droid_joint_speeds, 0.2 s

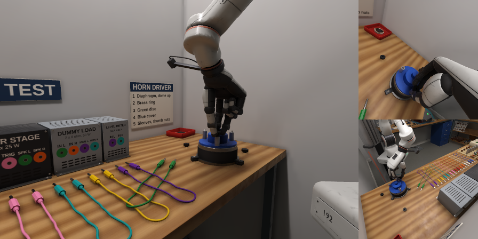R joints 38 5 124 -64 69 96, 325 -377 916, 0 0 -100, -60 -80 0, 16, tips 20 47 176, 33 84 178, 9 85 177, -14 59 80, -31 59 73. Torso joints 465. Base. Camera 422 260 1038, 4 -99 -14, -100 -4 0

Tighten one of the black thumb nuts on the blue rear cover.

[0.05, 0.68, -0.89, 0.24, 1.46, 0.69, 0.99, 0.000, 0.000, 0.000, 0.000, 0.000, 0.000, 0.000, 0.000, 0.000, 0.000, 0.000, 0.000, 0.000, 0.000, 0.000, 0.000, 0.000, 0.000, 0.00]
